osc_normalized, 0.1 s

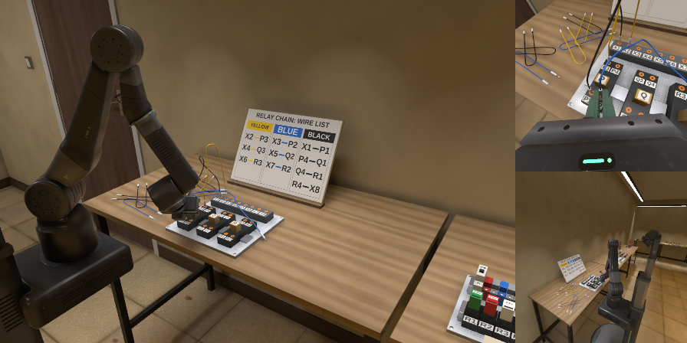R 368 -167 75, 64 37 -67, 50 -87 0, 5. Base. Camera -372 -1022 677, 73 56 -39, 59 -80 -5

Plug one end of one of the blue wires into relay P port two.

[0.003, 0.004, -0.003, 0.000, 0.000, 0.000, 0.99, 0.000, 0.000, 0.000]
